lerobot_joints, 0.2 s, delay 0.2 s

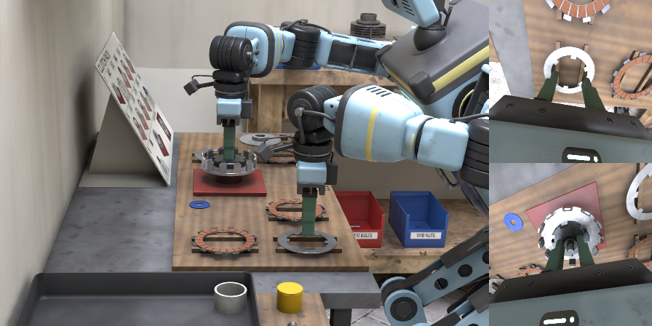R joints 137 -4 -91 59 -80 94 -111, 581 57 866, 0 0 -100, -12 -99 0, 25. L joints 143 73 -100 116 98 -93 36, 457 374 836, 0 -1 -100, -12 -99 1, 45. Torso joints 254. Base. Camera 666 1685 1374, -7 -95 -31, -100 6 3
{"right_j1.pos": 136.7, "right_j2.pos": -3.6, "right_j3.pos": -91.5, "right_j4.pos": 58.8, "right_j5.pos": -79.8, "right_j6.pos": 93.6, "right_j7.pos": -110.7, "right_grip.pos": 22, "left_j1.pos": 142.9, "left_j2.pos": 72.9, "left_j3.pos": -99.7, "left_j4.pos": 115.7, "left_j5.pos": 97.6, "left_j6.pos": -93.2, "left_j7.pos": 35.8, "left_grip.pos": 41, "t1.pos": 253.8, "forward.pos": 0.0, "left.pos": 0.0, "turn_left.pos": 0.0}

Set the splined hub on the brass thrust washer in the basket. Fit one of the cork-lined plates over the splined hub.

{"right_j1.pos": 137.1, "right_j2.pos": -3.8, "right_j3.pos": -91.2, "right_j4.pos": 58.3, "right_j5.pos": -79.6, "right_j6.pos": 94.2, "right_j7.pos": -110.9, "right_grip.pos": 31, "left_j1.pos": 142.9, "left_j2.pos": 72.9, "left_j3.pos": -99.7, "left_j4.pos": 115.7, "left_j5.pos": 97.6, "left_j6.pos": -93.2, "left_j7.pos": 35.8, "left_grip.pos": 41, "t1.pos": 253.8, "forward.pos": -0.2, "left.pos": -0.1, "turn_left.pos": 0.0}
